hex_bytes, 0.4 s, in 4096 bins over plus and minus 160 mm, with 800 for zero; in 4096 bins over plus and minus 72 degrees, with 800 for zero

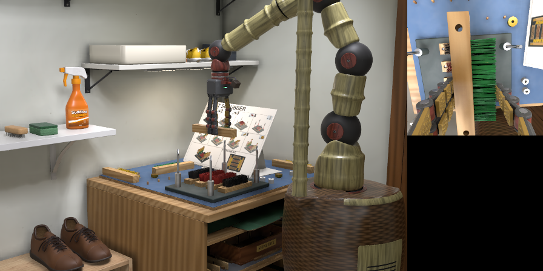R 62 307 1993, 1 100 1, 71 -1 71, 62. Base. Camera 541, 0 17 99, 100 -1 0

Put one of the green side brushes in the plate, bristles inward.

6EE44691B7F78087EB993800800800
